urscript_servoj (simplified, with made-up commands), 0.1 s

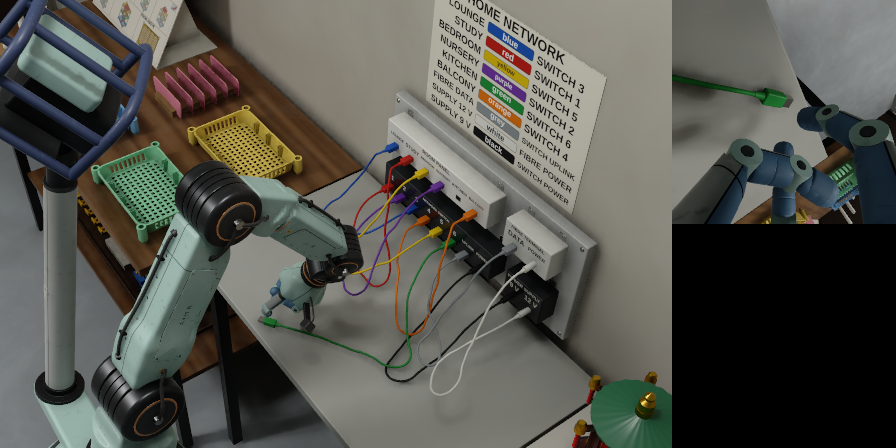R joints -4 12 119 31 59 -142, 313 135 59, -31 43 -85, -48 70 53, 31, tips 0 29 102, 18 10 147, -18 10 147. Torso joints 114. Base. Camera -269 -919 1465, 40 59 -70, 83 -56 1
servoj([-0.0662, 0.2064, 2.0773, 0.5356, 1.0325, -2.4803])
rq_move(200)
set_thumb([0.000, 0.029, 0.102])
set_index([0.018, 0.010, 0.147])
set_middle([-0.018, 0.010, 0.147])
set_torso([0.114])
set_base([0.000, 0.000, 0.0000])

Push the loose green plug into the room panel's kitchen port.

servoj([-0.0658, 0.2143, 2.0799, 0.5393, 1.0230, -2.4855])
rq_move(199)
set_base([0.000, 0.000, 0.0001])
